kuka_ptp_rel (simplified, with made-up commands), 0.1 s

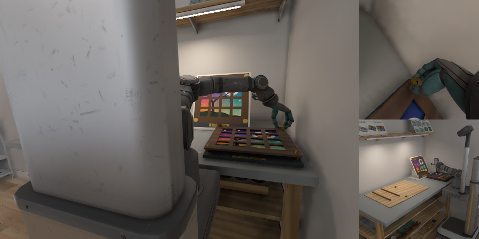R joints -16 71 -82 75 56 52 24, 540 -311 48, 1 -1 -100, 23 -97 1, 19, tips 14 24 104, 18 54 105, 4 56 105. Torso joints 437. Base. Camera -322 -174 273, 91 36 -22, 35 -93 -6

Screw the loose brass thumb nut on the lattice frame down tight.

PTP_REL {A1 -0.03, A2 -2.01, A3 1.42, A4 1.87, A5 1.82, A6 -2.31, A7 -6.67}
GRIP(20.8)
SET_thumb({thumb_x 0.1, thumb_y -1.8, thumb_z 0.0})
SET_index({index_x 0.4, index_y 2.1, index_z 0.1})
SET_middle({middle_x 0.0, middle_y 1.4, middle_z -0.1})
